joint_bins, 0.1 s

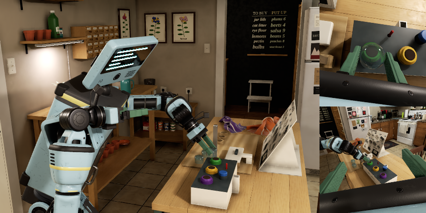R joints 39 54 63 144 -64 78 3, 294 -316 415, 72 69 -7, 69 -71 15, 110. L joints 111 31 -85 112 -131 72 64, 576 51 139, 64 -24 -73, -36 -93 0, 47. Torso joints 408. Base. Camera 475 -1387 703, -8 97 -24, 100 8 -2

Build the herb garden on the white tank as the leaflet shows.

128 128 128 128 128 128 128 255 128 127 128 127 127 128 128 101 128 128 128 128
